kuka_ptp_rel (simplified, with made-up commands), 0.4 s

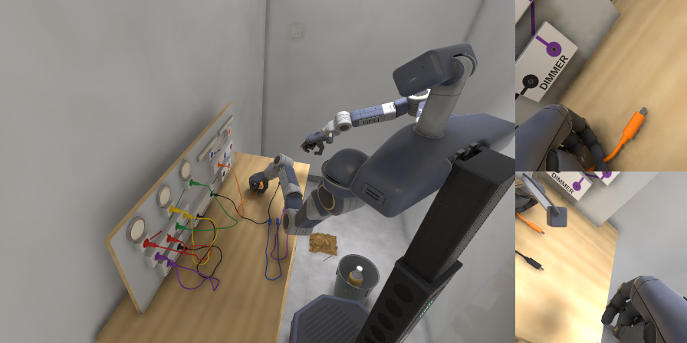R joints 45 96 -110 94 70 -37 28, 563 -169 144, 7 -12 -99, 85 53 0, 12, tips 17 28 106, 17 66 107, 7 44 74, -10 41 66, -21 39 59. L joints -8 34 -20 63 -23 -78 52, 597 123 1, -6 12 -99, -89 -45 0, 0, tips 18 -39 107, 19 -53 108, 6 -45 65, -10 -42 58, -22 -41 53. Torso joints 638. Base. Camera -244 697 878, 67 -45 -59, -55 -84 2

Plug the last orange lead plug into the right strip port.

R: GRIP(11.3)
L: PTP_REL {A1 0.31, A2 -0.47, A3 0.03, A4 0.10, A5 -0.11, A6 0.47, A7 -0.09}
L: GRIP(0.2)
